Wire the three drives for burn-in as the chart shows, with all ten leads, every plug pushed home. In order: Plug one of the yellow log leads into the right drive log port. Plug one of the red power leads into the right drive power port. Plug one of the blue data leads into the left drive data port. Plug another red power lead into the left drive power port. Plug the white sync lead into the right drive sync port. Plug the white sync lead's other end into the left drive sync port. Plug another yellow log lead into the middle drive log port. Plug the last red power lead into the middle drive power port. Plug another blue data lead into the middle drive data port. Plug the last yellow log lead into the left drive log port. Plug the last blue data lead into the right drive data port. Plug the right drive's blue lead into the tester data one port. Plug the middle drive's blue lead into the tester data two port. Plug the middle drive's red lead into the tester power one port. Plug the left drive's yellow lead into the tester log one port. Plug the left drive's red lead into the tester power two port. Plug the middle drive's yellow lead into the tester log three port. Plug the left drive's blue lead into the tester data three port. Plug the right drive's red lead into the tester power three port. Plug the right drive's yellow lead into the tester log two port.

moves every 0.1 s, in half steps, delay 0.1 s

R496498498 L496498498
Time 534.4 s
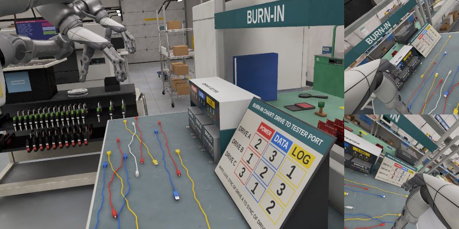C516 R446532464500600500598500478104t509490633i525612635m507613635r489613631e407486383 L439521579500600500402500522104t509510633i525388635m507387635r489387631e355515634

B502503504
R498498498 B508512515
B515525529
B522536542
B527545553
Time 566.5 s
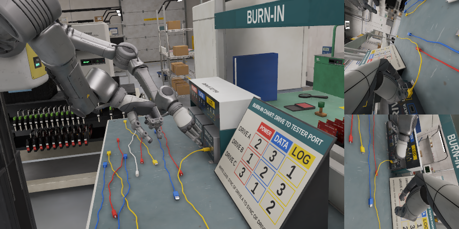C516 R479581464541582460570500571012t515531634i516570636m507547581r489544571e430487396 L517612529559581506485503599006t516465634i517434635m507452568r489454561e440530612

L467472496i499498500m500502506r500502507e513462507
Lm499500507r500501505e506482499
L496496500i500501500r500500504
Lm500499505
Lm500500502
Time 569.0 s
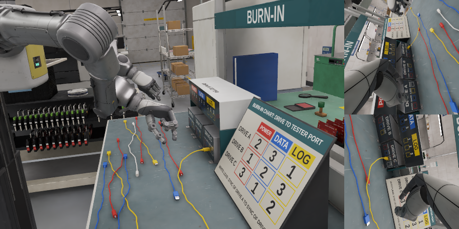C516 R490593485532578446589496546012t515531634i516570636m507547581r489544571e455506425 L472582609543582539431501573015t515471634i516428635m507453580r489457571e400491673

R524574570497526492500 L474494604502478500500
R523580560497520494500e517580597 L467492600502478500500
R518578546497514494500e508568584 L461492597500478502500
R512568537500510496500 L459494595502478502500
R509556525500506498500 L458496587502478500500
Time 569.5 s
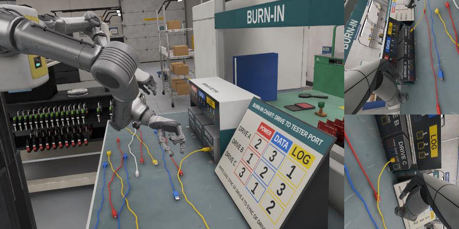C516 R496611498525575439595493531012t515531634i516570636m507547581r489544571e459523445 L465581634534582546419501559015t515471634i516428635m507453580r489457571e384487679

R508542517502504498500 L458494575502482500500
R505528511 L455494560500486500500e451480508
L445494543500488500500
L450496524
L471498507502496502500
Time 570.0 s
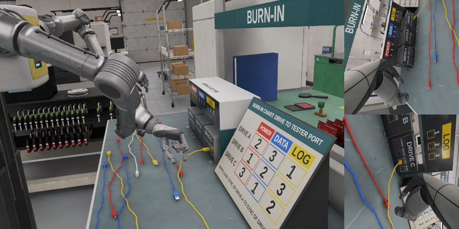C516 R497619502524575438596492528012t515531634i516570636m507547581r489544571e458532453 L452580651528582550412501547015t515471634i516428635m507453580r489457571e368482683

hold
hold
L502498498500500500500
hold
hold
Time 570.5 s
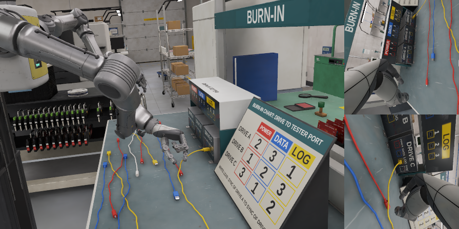C516 R497619502524575438596492528012t515531634i516570636m507547581r489544571e458532453 L451580652527582551412500547015t515471634i516428635m507453580r489457571e365481683

hold
L498498496
R499500494 L499498494
R501500494
hold
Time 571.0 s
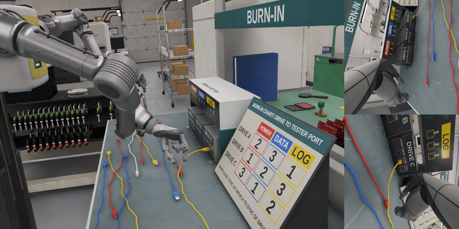C516 R497619502524575438596492528012t515531634i516570636m507547581r489544571e458532452 L450580652527582551411500547015t515471634i516428635m507453580r489457571e366481683

hold
hold
R496510498485502496500t500501500i500498500
R496522498473502493500i500499500 L498498496
R494528501467502492500e494534569
R494528499465502494500t500501500 L498498498
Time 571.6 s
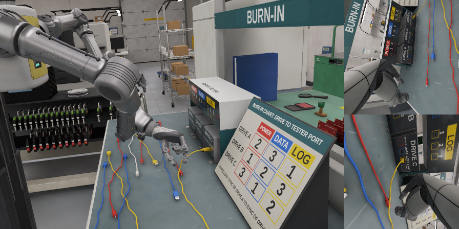C516 R497621501525568431596493528011t515531634i516569636m507547580r489544571e458535457 L450580651527582551411500547015t515471634i516428635m507453580r489457571e366481683

R494532499469502494500
R496534498475502495500
R496530498485500496500
R498522498
R498514496
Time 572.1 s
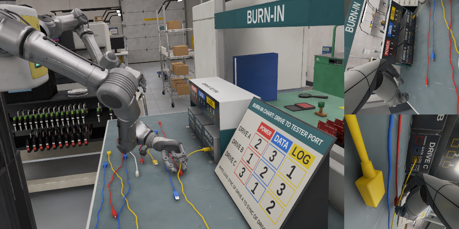C516 R497629501527548416596495528010t516532634i516569636m507547580r489544571e453545471 L450580652527582551412500547015t515471634i516428635m507453580r489457571e366481683

R498504498500500500500
hold
Rt500501500i500497500
Rt501504500i501494500
hold
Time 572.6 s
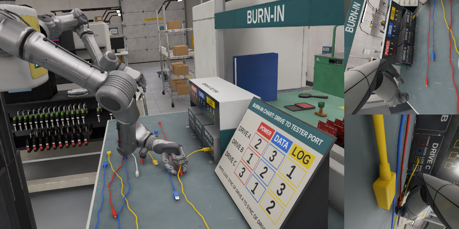C516 R497630501527547416596495528009t516532634i517568636m507547580r489544571e453545472 L450580652527582551412500547015t515471634i516428635m507453580r489457571e366481683

Rt501505500i501494500
Rt501506500i500494500
Rt501506500i500494500
Rt501507500i500494500
Rt501508498i501492498m500500499
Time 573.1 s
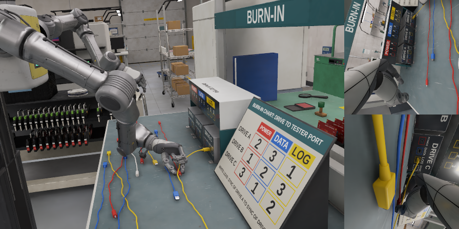C516 R496630501527548416596495528004t516534635i517561636m507547580r489544571e453545472 L450580652527582551412500547015t515471634i516428635m507453580r489457571e366481683

Rt502516495i503485495m500500497r500500498
Rt503524492i504478492m500500496r500500497
Rt503525492r500500497
Rt503526492i503480492m500500497r500500497
Rt503526492m500500497r500500497
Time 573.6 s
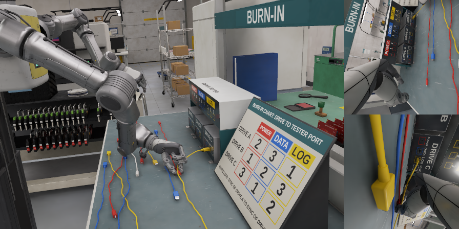C516 R497630501527548416596495528002t516534636i518556636m507547577r489544568e453545472 L450580652527582551412500547015t515471634i516428635m507453580r489457571e366481683

Rt503526492m500500497r500500497
Rt503525492m500500497r500501497
Rt503524492m500500497r500501497
R498506498t503524492m500500497r500501497
Rt503527491i501476490m500500497r500501497
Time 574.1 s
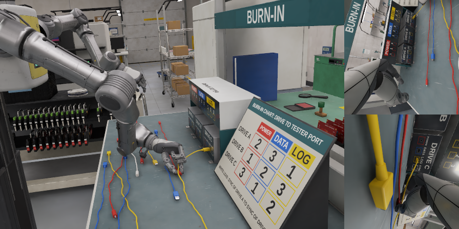C516 R497629501527547416596494528001t516535636i521557636m507547572r489545564e453545472 L450580651527582551412500547015t515471634i516428635m507453580r489457571e366481683

R498500498t504530489i502473488m500501497
R498490498t504531488i503472487r500501498
R496468504500494502500t504531488m500501498r500501499e518470496
R492448515500490504500t503525492i503480492
R489426525501484506500t503522493i503483493
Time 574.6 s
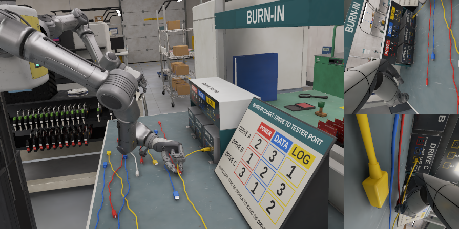C516 R497627502528548417595495529002t516534636i518557636m507548568r489546560e454543471 L451580652527582551412500547015t515471634i516428635m507453580r489457571e366481683

R490412531499480506500t503525492i504480492
R490414535499472508500t503527491i504477490e531430488
R488428538501466508500t504529490i505474489e527432491
R490454537503464508500t504531488i506472487e519446492
R492480533503464506500t504531488e513462492
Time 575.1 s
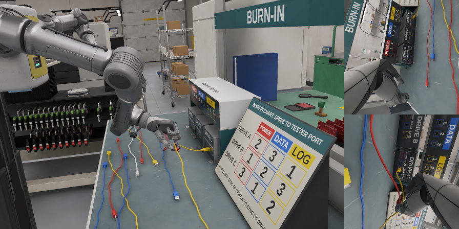C516 R494606512545551427585501553002t516536636i518558636m507548568r489547560e463524466 L450580652527582551412500547015t515471634i516428635m507453580r489457571e366481683

R492492531505462505500t504531488e509470493
R492494531505462505500t504531488e509468491
R494496531505462505500t504531488
R493498529505462505500t504531488e501488476
R493498529507462507500t504531488e498494464
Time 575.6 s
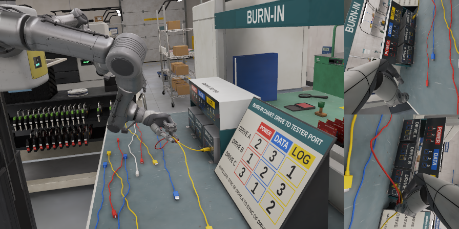C516 R494605522564555447562502578001t516536636i518558636m507548568r489547560e465518463 L450580652527582551412500547015t515471634i516428635m507453580r489457571e366481683

R493498529507462507500t504531488e500486468
R493496529505460505500t504531488e499488472
R495496529505460505500t504531488e496494462
R496498531507460507500t504531488e496492464
R497500529507462505500t504531488
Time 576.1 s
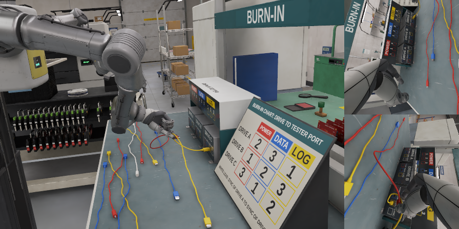C516 R493605532575561474532502595001t516536636i518558636m507548568r489547560e464515455 L450580652527582551412500547015t515471634i516428635m507453580r489457571e366481683

R502502530507462505500t504531488
R510510531506460503500t504531488
R526528531506460499500t504531488
R541548527508462497500t504531488e487544495
R555564526507466493500t504531488e482566504
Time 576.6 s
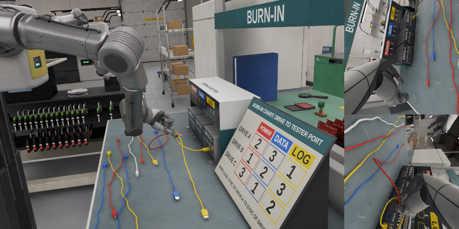C516 R495607541578562501501498600001t516536636i518558636m507548567r489547560e463515452 L450580652527582551412500547015t515471634i516428635m507453580r489457571e366481683

R563568519507470489500t504531488e480574516
R562556511504480485500t504531488e485558530
R557532507504488483500t504531488e492538537
R543512507504494485500t504531488e496522533
R529502503503498490500t504531488e499514526
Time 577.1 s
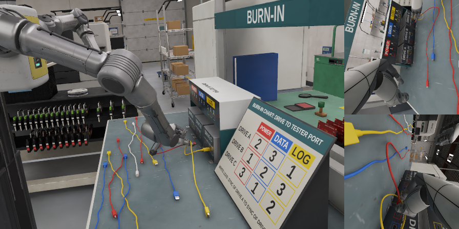C516 R511621547582553521478495597001t516536636i518558636m507548568r489547560e460530457 L450580651527582551412500547015t515471634i516428635m507453580r489457571e366481683

R514500500501500494500t503527490i504475489
Rt502520494i503482494
Rt502517495i502485495
Rt502517495
Rt502517495
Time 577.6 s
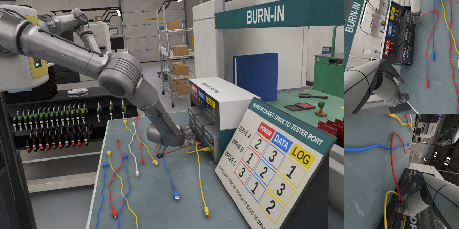C516 R515622548585548523477495597002t516535636i517559636m507548567r489547560e459531460 L450580651527582551412500547015t515471634i516428635m507453580r489457571e366481683

Rt502518495
hold
hold
hold
R502496500t503519494i503484494
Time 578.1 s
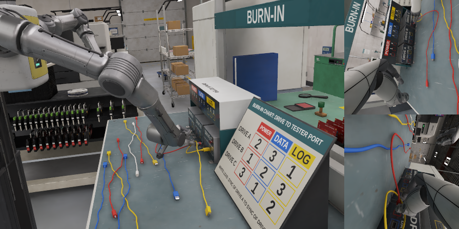C516 R515622548585548523477495597002t516535636i517558636m507548567r489547560e459531460 L450580652527582551412500547015t515471634i516428635m507453580r489457571e366481683

R506496501500502498500t502519494
R508496501t503520494
R508498501t502519494
R508496501t502519494
R504498502t502519494
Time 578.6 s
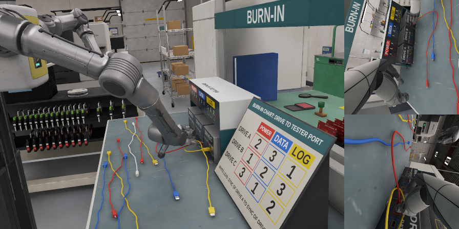C516 R517621548585547522478495597002t516535636i518559636m507548567r489547560e459532461 L450580652527582551412500547015t515471634i516428635m507453580r489457571e366481683

R504498500t502519495
R506498499t502519495
R508496499t503520494i503481493
R508496501t503523492i503479492
Rt503526491i503476490
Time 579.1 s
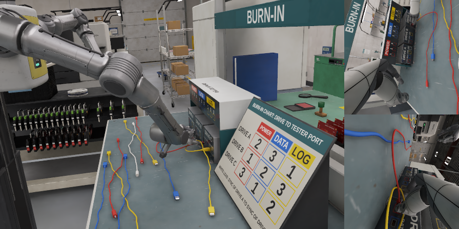C516 R519621549585548522478495597002t516536636i519559637m507548567r489547560e460532462 L450580651527582551412500547015t515471634i516428635m507453580r489457571e366481683

R506498501t503528490i501473488
Rt504530488i504470486
Rt504533487i505468485
Rt505537484i506464482
R508494499t506542479i509459476
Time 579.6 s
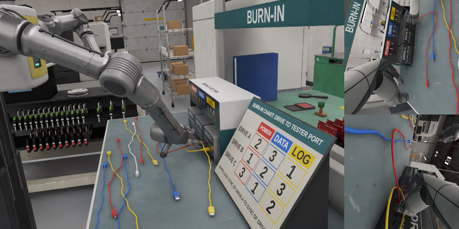C516 R519622549585548522478495597001t516536635i518558636m507548567r489547560e460532462 L450580651527582551412500547015t515471634i516428635m507453580r489457571e366481683

R512494499t506543479i509458476
R516494500t506544478
R518494500t506543478
R520494500t506543478i509458475
R522494501t506542478
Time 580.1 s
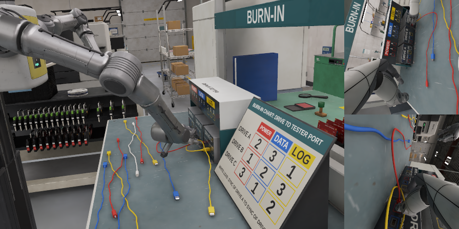C516 R520621549585548522478495597000t516538635i517559637m507548567r489547560e460531463 L450580651527582551412500547015t515471634i516428635m507453580r489457571e366481683

R522494501t505542479
Rt506542479
Rt506542479
Rt506542479
Rt506542479
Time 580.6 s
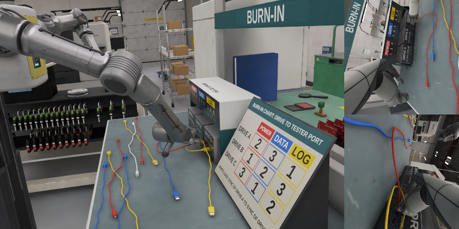C516 R521621549585548522477495597000t516538635i518559637m507548567r489547560e460531464 L450580651527582551412500547015t515471634i516428635m507453580r489457571e366481683

Rt506542479
Rt506543478i509456474
R516494500t506543478
Rt506543478
Rt506543478
R516494502t506543478
Rt506543478
Rt506543478
R516496502t506543478
Rt506543478
Rt506543478
Rt506543478
Rt506543478
Rt506543478
Rt506543478
Rt506543478
Rt506543478
Rt506543478
Rt506544477i509455473
R518494500t506544477
R520494500t506544477
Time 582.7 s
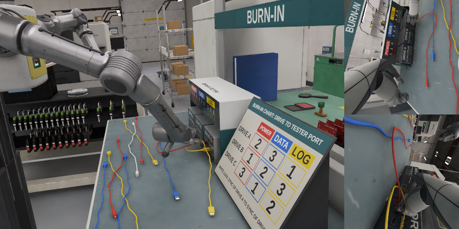C516 R521621549585548522477495597000t516538635i518559637m507548567r489547560e460531464 L450580651527582551412500547015t515471634i516428635m507453580r489457571e366481683

Rt506544477
R518492502t506544477
R519494504t506544477
Rt506544477
R519496504t506544477
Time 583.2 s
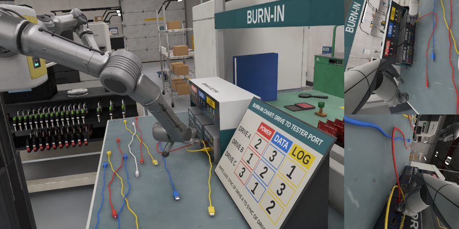C516 R521621549585548522477495597000t516538635i518559637m507548567r489547560e460531464 L450580651527582551412500547015t515471634i516428635m507453580r489457571e366481683

R518498502t506544477
R518496502t506544477
Rt506544477
R518494502t506544477
Rt506544477
Rt506544477
Rt506544477
Rt506544477
Rt506544477
Rt506544477
R514494500t506544477
R508494501t506544477
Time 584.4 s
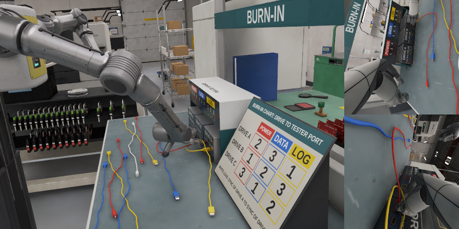C516 R521621549585548522477495597000t516538635i518559637m507548567r489547560e460531464 L450580651527582551412500547015t515471634i516428635m507453580r489457571e366481683

R504494500t506544477
R500494500t506543478
Rt504533485i506466483m500500503r500499502
R500496500t501513495i501489495m500499506r500499506
Rt500497499i499507499m500499511r500496508
